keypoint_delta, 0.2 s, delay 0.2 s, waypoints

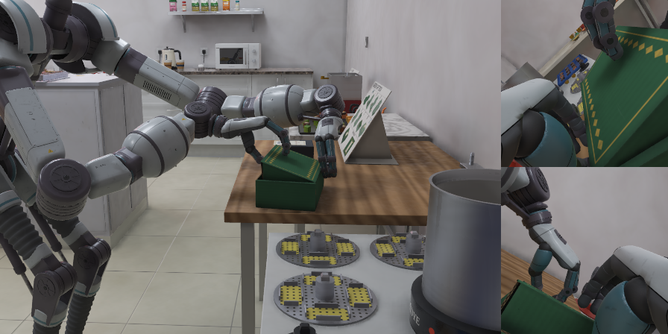R 74 324 1410, 62 77 -14, 74 -64 -21, 48, tips 20 18 153, 30 86 154, 6 87 154. L 226 378 1426, 9 96 -27, 19 25 95, 16, tips 21 -40 153, 30 -76 155, 6 -76 154. Base. Camera 492, 0 25 97, 100 1 0

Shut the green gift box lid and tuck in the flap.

R509491498472508502476528506t501507500i500504500m500503500 L502496505503503508497497488t500505500i501492500m500495500 B501500500
